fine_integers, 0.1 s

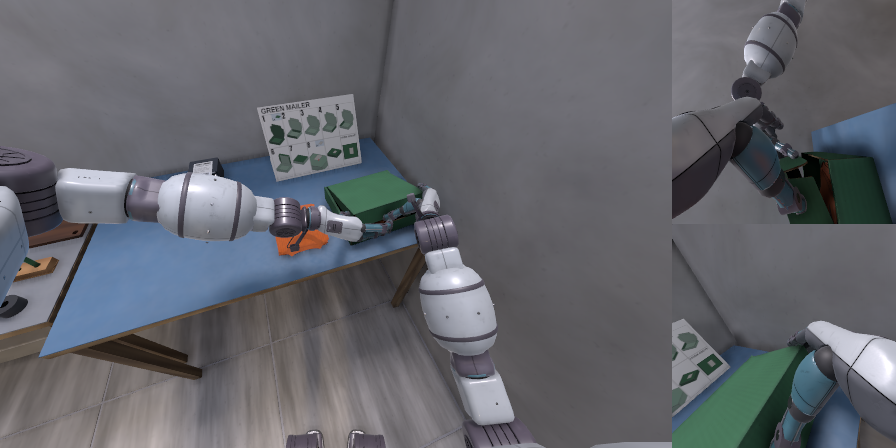R 733 -228 924, 67 41 -61, 59 -80 10, 119, tips 6 -29 143, 32 145 147, 10 131 154. L 633 -92 932, 66 -60 -45, 57 79 -21, 119, tips 22 14 150, 30 -129 154, 6 -130 154. Base. Head 0 50. Camera 183 0 1457, 64 0 -77, 0 -100 0
73307,-22846,92433,-25125,-8873,-12799,11900,640,-2944,14250,3204,14492,14692,967,13068,15350,63303,-9154,93202,5160,20297,-6048,11900,2161,1379,15043,2979,-12865,15392,579,-13010,15445,0,0,0,11,8745

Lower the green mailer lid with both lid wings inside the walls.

73299,-22578,92371,-25132,-8662,-12965,11857,942,-3036,14260,3039,14371,14770,1238,12496,15410,63194,-9457,93048,5261,20257,-6178,10824,2080,843,15181,2972,-12936,15389,587,-12979,15438,-4,0,0,14,8745
